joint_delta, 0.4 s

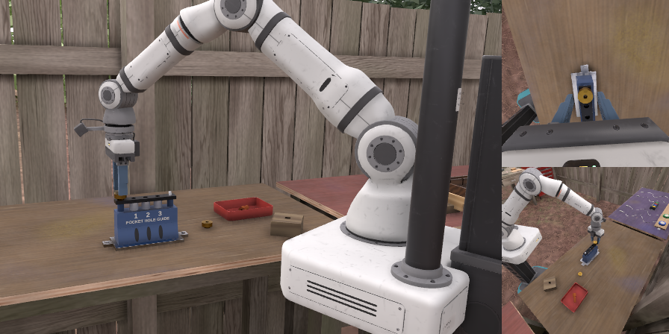R joints -16 45 82 0 53 129, 665 170 144, 0 0 -100, 92 -40 0, 44. Torso joints 554. Base. Camera -349 886 469, 63 -75 -21, -76 -65 3

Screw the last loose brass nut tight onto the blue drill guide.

R552445559500496336503
